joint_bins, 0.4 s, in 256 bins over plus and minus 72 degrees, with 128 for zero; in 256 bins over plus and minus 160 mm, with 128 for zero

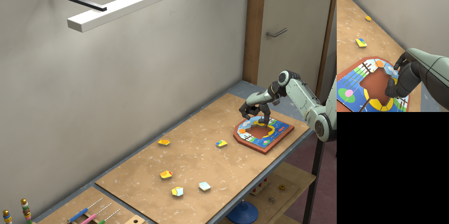R joints 35 6 90 27 -70 -48, 545 -200 61, 0 0 -100, 98 18 0, 21, tips 22 28 129, 22 85 131, 8 52 89, -14 48 80. Torso joints 778. Base. Camera -359 1302 1227, 58 -61 -54, -74 -68 -2

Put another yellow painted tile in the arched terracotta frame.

101 119 139 100 141 181 43 128 128 128 128 126 128 128 128 128 128 129 127 128 128 128 128
